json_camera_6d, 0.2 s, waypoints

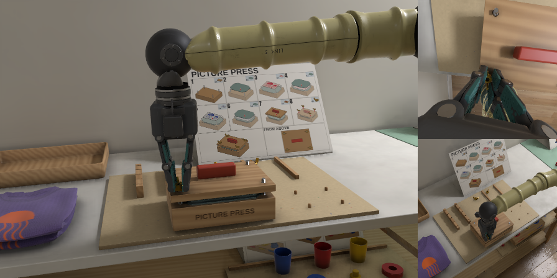R -57 75 752, 5 96 26, 100 -5 -1, 13. Base. Camera 376, -4 -96 -26
{"arm": {"position": [-0.057, 0.075, 0.752], "rotation": [-0.005, -0.259, 0.966, 0.999, -0.046, -0.007], "gripper": 0.013}, "base": [0.000, 0.000, 0.000]}

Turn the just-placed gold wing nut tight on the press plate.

{"arm": {"position": [-0.056, 0.075, 0.752], "rotation": [-0.066, -0.256, 0.964, 0.997, -0.062, 0.052], "gripper": 0.045}, "base": [0.000, 0.000, 0.000]}
